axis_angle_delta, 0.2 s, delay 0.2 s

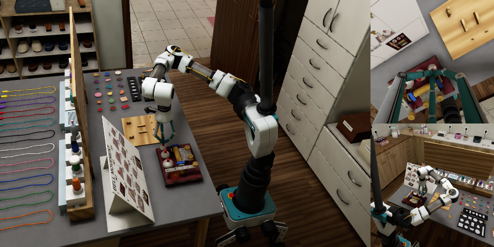R 506 -105 106, 0 0 -100, -87 -50 0, 1, tips 0 -7 200, 5 3 200, -7 4 199. Base. Camera 758 982 1228, -23 -71 -67, -96 26 6

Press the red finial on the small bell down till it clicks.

position: 0.1 0.0 -0.3; gripper: 0.0; thumb: 0.0 0.7 -0.2; index: -0.8 -0.6 -0.3; middle: 0.7 -0.4 -0.2
base: 0.0 0.0 0.0
